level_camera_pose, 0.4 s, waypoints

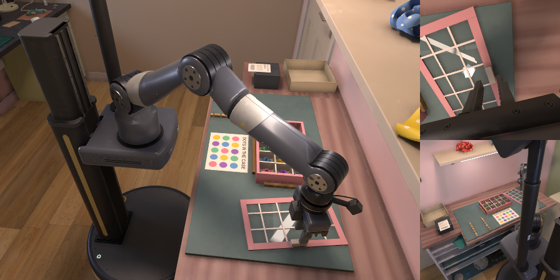R 231 667 412, -1 100 1, 5 1 -100, 27. Base. Camera 734, 0 66 75, 100 0 0
R558667353499600501505501400027 B500500500

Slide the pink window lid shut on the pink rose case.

R558677353500600500506500400027
